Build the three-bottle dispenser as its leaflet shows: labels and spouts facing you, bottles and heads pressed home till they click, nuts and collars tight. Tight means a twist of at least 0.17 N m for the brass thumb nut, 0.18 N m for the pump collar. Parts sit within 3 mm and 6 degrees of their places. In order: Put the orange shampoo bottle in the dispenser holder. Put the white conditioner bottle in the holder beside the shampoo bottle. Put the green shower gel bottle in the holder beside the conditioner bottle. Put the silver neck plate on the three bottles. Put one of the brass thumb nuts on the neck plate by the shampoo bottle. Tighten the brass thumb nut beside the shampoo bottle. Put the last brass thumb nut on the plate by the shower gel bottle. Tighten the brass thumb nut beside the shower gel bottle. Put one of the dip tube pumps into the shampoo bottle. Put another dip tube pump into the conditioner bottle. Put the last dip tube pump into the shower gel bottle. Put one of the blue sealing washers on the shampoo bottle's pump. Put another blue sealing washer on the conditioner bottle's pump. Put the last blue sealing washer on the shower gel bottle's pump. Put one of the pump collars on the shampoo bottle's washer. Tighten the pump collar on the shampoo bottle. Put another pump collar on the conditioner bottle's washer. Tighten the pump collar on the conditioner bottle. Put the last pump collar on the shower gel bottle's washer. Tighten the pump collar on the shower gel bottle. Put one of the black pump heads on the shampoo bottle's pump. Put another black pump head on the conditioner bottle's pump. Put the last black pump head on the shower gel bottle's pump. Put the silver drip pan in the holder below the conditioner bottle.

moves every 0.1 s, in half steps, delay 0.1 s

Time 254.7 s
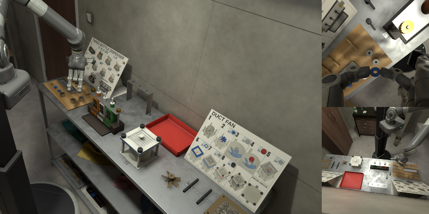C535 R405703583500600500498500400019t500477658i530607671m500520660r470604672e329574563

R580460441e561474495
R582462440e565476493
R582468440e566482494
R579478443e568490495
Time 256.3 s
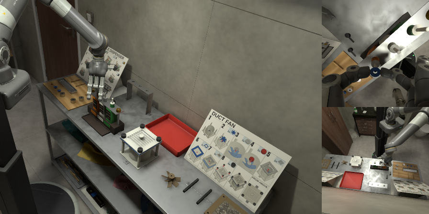C535 R435698561499600501498501400019t500477658i530607671m500520660r470605672e356571563

R501506498
R500506500
R500508500
R500510500
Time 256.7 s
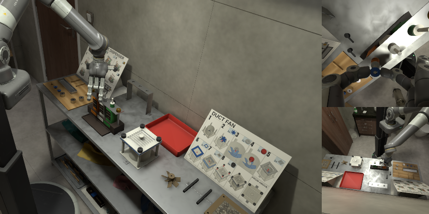C535 R435699560499600501498501400019t500477658i530607671m500520660r470605672e356571563

R500512500
R500512500
R500512500
R500510500
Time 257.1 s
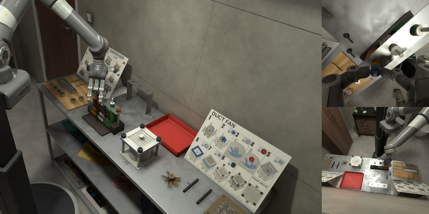C535 R435702561499600501498501400019t500477658i530607671m500520660r470605672e357573564

R500510500
R500510500
R500508500
R500506500
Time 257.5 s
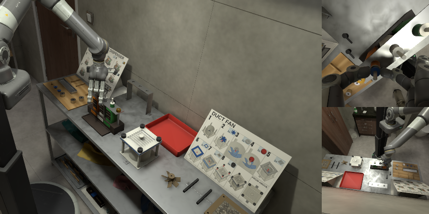C535 R435704561499600501498501400019t500477658i530607671m500520660r470605672e358574565

hold
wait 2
Rt500502499i500502499m500498499r500503498
Rt500499500i500501500m500499500r500501500
Rt500498500m500502500
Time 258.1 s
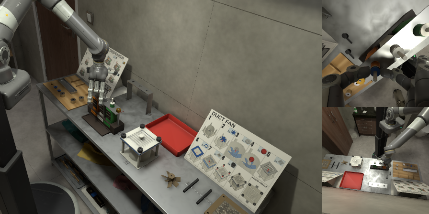C535 R435705561499600501498501400020t500477658i530608671m500520660r470604673e358575565

Rt500497500m500503500
Rt500496500m500504500
Rt500494500i500505496m500506500r500506496
Ri500508494r500512491
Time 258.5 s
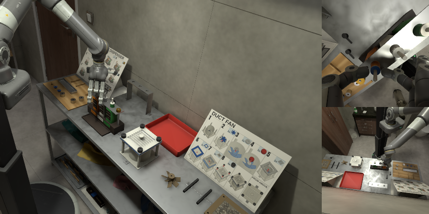C535 R435705561499600501498501400028t500473658i530607671m500525660r470606672e358575565

Ri500514490r500515489
Rr500512491
Ri500510492r500509493
Rr500505496
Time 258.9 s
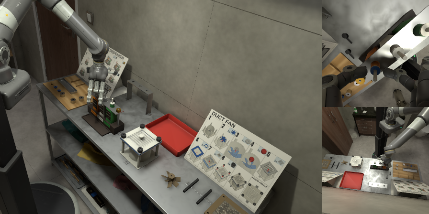C535 R435705561499600501498501400035t500470658i530617664m500528660r470621660e358575565

Ri500505496r500503497
Rr500502498
R500498500
R500494500i500505495
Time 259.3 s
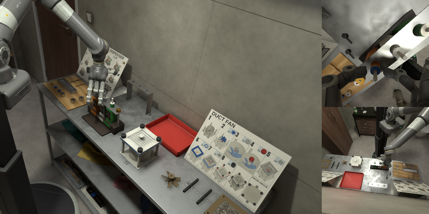C535 R435704561499600501498501400035t500469658i530621661m500528660r470624658e358575565

R498488499i500504496
R498476499
R500464500i500505496
R502462501
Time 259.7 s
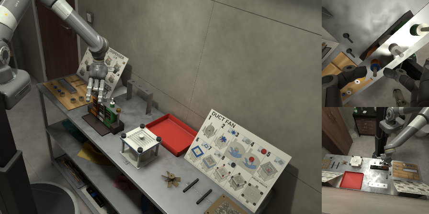C535 R435699560499600501498501400035t500469658i530621660m500528660r470624657e356571563

R500466500
R500474500i500501499
hold
hold
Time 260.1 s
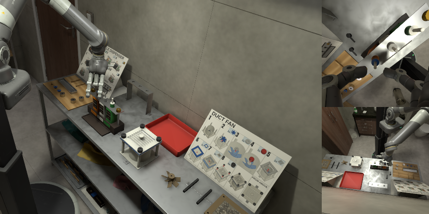C535 R435694560499600501498501400035t500469658i530625657m500528660r470624657e355568561

hold
hold
R488486508500498500500t500504500m500496500
R472476519t500503499i500499501m500496499r500499501
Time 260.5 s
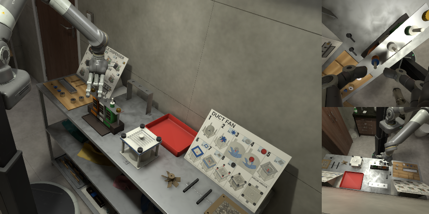C535 R434693561499600501499501400034t500470658i530625657m500527660r470624657e354567561

R448490536500496500500t500503500i500500499m500497500r500501499
R430512549t500503499i500498501m500495498r500499501
R421530557500496500500t500507497i500494505m500489495r500494505
R419538556500494500500t500500499i500501500m500498500r500500499
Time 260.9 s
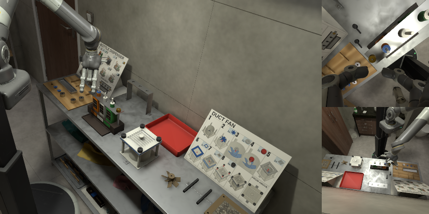C535 R418696573499600501502501400020t500475656i530621659m500518657r470621660e341567561

R419542556t500500501i500502498m500504502r500502498
R419544556500496500500t500498502e436534510
R421546554500496500500m500504502
R419548556500496500500
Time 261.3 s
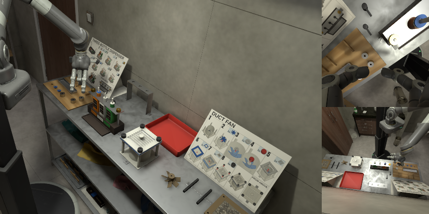C535 R402704583499600500505500400026t500474658i530624657m500524660r470625656e328574563

R422546556501496498500
R422546556501494498500
R421546554
R419546556502496501500
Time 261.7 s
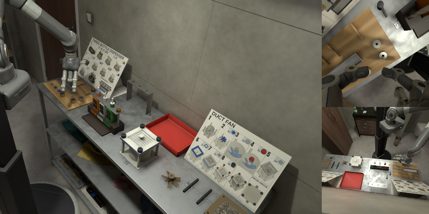C535 R385715596500600500508500400027t500474658i530624657m500524660r470625656e316583564

R422546556500496500500
R422546556500496500500
R421546554502496501500
R421544554503496500500
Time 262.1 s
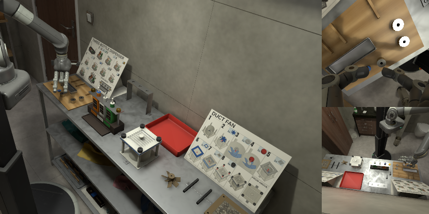C535 R367725608499600500511500401027t500474658i530624657m500524660r470625656e306592564

R426542554501496498500
R431540547500496500500
R446532536e477538497
R464520525502498501500e483526496
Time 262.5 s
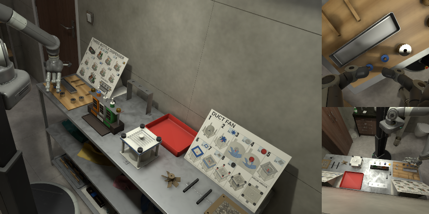C535 R352734618500600499513499401027t500474658i530624657m500524660r470625656e299602563

R484508513
R495502503
hold
hold
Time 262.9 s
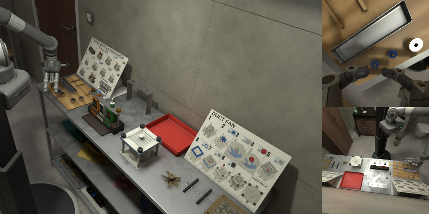C535 R350735620500600500514500401027t500474658i530624657m500524660r470625656e298604563

R502512501
R502526501
R503532500
R500530500
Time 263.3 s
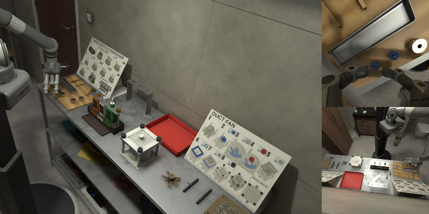C535 R350740620500600500514500401027t500474658i530624657m500524660r470625656e299607564

R500524500
R501518498
hold
R500502500
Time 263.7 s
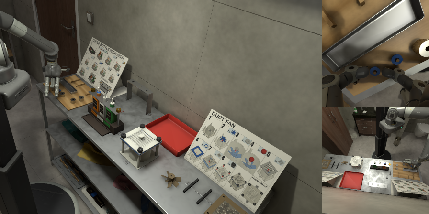C535 R350744620500600500514500401027t500474658i530624657m500524660r470625656e300610565

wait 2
Rt500506500m500491500
Rm500489500
Rm500495500
Rt500500499m500499499
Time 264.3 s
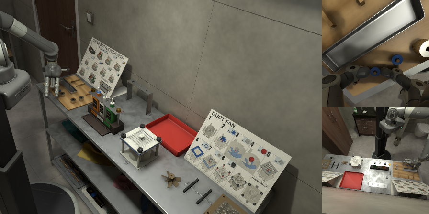C535 R350744620500600500514500401018t500477658i530624657m500519661r470625656e300610565

Rt500501498i500499502m500496497r500496504
Rt500502498i500496504m500495497r500493506
Ri500493506m500494497r500493506
Rt500503499i500491507m500495498r500492506
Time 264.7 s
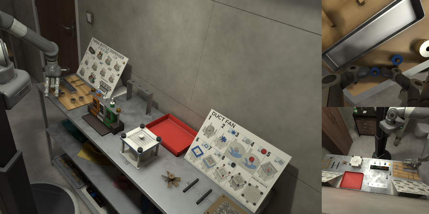C535 R350744620500600500514500401018t500477657i530623659m500518660r470621661e300610565

Ri500493506r500492506
Rr500492506
Ri500496503r500492505
Ri500495504r500492505
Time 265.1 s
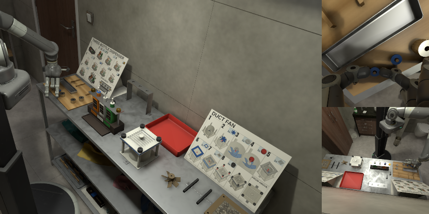C535 R350743620500600499513499401018t500477658i530616664m500518660r470610668e300610565

hold
Rr500493504
hold
R499498502
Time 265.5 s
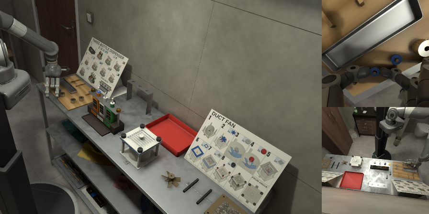C535 R350743620500600499513499401018t500477658i530615665m500518660r470602673e300610565

R499492502
R499486502
R500480500
R500474500
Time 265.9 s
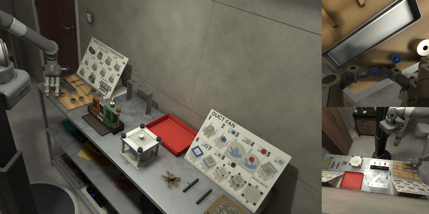C535 R350741620500600500514500401018t500477658i530610669m500518660r470601673e299608564

R500470500
R500476500
R501488498
hold
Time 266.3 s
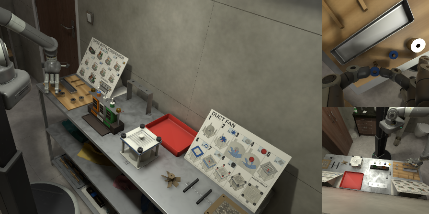C535 R350736620500600500514500401018t500477658i530610669m500518660r470601673e299604563

hold
R513490490
R530476478
R547464466500502500500
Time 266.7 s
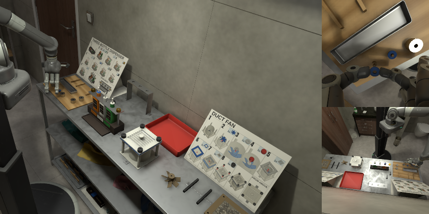C535 R352734619500600500514500401018t500477658i530610669m500518660r470601673e300601563

R561456456
R567450451500502500500e524452499
R570448448500502500500
R571446447500502500500
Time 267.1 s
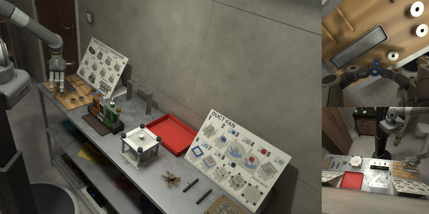C535 R365724609500600501512501401018t500477658i530610669m500518660r470601673e306590563

R571446447
R571448447497502500500
R570448448498504499500
R570448448
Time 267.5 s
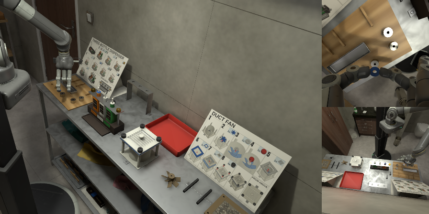C535 R381712597500600501511501401018t500477658i530610669m500518660r470601673e314579562

R571450447500502500500
R575454445499504502500
R575456445
R575460445
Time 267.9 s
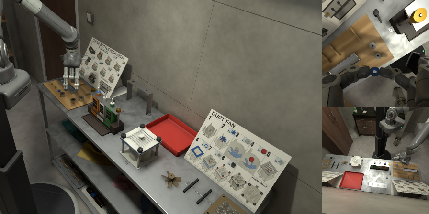C535 R399700584500600501508501400018t500477658i530610669m500518660r470601673e326570560

R576464443498502499500e551480497
R577470442500504500500e554486500
R580476441e562488499
R582484440e570490499
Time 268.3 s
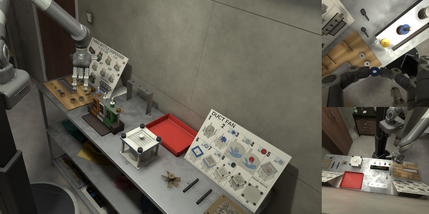C535 R416693571499600502507502400018t500477658i530610669m500518660r470601673e338565559

R583490438498502499500
R583496438498504499500
R582502440
R576508443500502500500
